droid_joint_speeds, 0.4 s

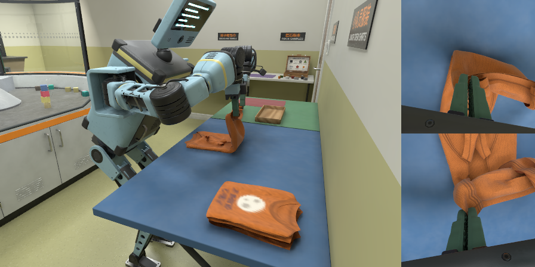R joints 125 31 -69 105 -85 100 -109, 495 -92 175, 8 16 -98, -8 98 16, 3. L joints 124 26 -68 105 93 -101 85, 486 64 174, 8 -16 -98, 9 -98 17, 4. Torso joints 318. Base. Camera 705 -1007 439, -34 87 -35, 93 36 0

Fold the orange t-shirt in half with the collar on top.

[-0.16, 0.13, -0.04, 0.43, -0.03, -0.08, 0.27, 1.00, -0.17, 0.07, -0.05, 0.39, -0.04, 0.09, 0.29, 0.95, 0.000, 0.000, 0.000, 0.000]
